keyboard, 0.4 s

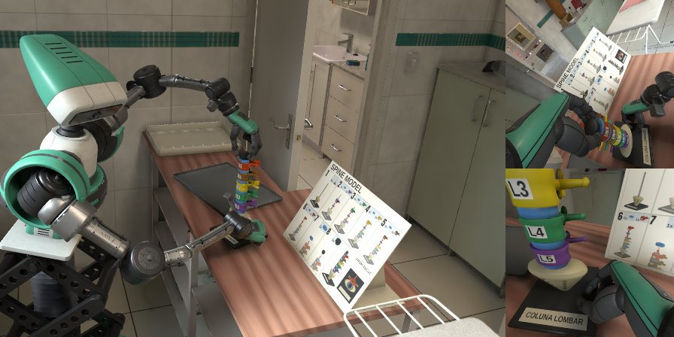R 45 934 1496, -26 81 53, 88 -2 47, 3, tips 23 32 123, 17 56 122, 6 44 73, -10 41 65, -21 39 58. L 19 650 1546, 0 100 0, -96 0 27, 26, tips 20 -27 124, 24 -68 125, 4 -68 125, -10 -43 56, -22 -42 51. Base. Camera 958, 3 41 91, 100 -7 0

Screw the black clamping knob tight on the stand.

R> z9 L> q1 z19 thumb -2 9 1 index 0 -8 0 middle 1 -9 0 ring 0 2 6 little 0 1 4
